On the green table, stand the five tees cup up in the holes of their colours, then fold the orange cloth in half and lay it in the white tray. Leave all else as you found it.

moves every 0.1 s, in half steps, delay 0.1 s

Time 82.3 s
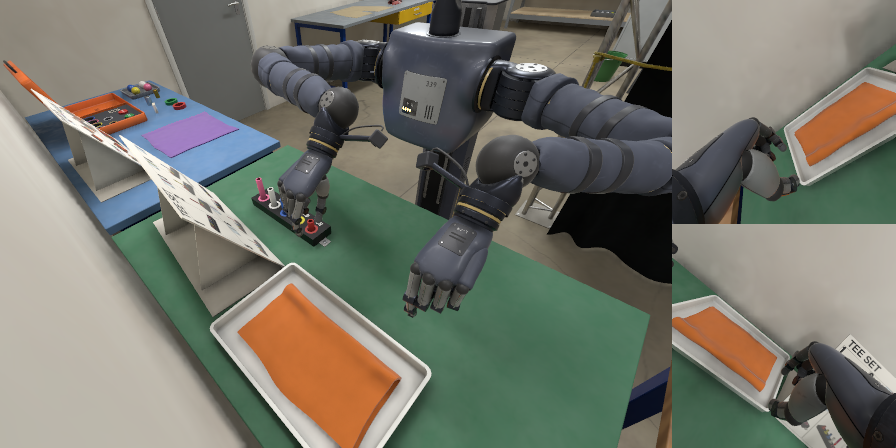C543 R479598363491599488439485422025t515519624i515574625m506543574r490540566l479539559e455553457 L525598318489599489568516571025t515481625i515426625m506456574r490460566l479461559e627566351

hold
hold
hold
hold
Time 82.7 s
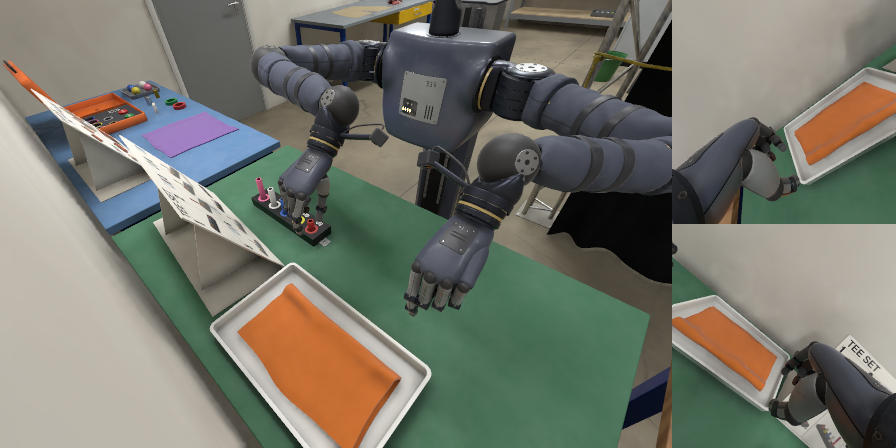C543 R479598363491599488439485422025t515519624i515574625m506543574r490540566l479539559e455553457 L525598318489599489568515571025t515481625i515426625m506456574r490460566l479461559e627566351

hold
hold
hold
hold
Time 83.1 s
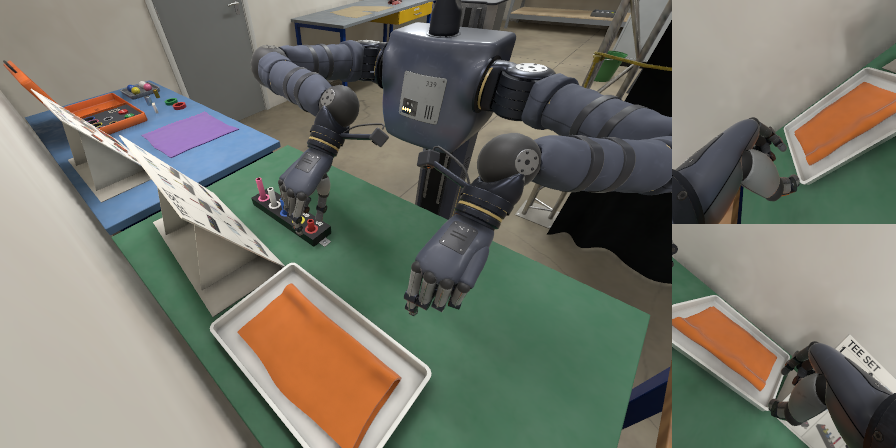C543 R479598363491599488439485422025t515519624i515574625m506543574r490540566l479539559e455553457 L525598318489599489568515571025t515481625i515426625m506456574r490460566l479461559e627566351

hold
hold
hold
hold
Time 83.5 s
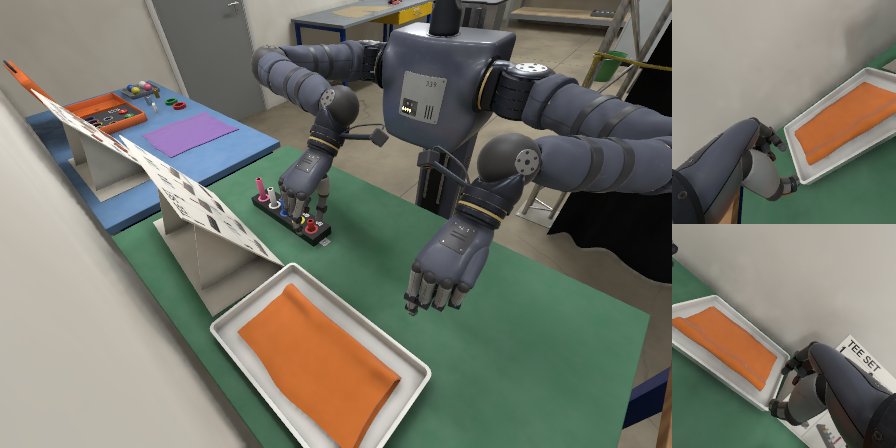C543 R479598363491599488439485422025t515519624i515574625m506543574r490540566l479539559e455553457 L525598318489599489568515571025t515481625i515426625m506456574r490460566l479461559e627566351

done
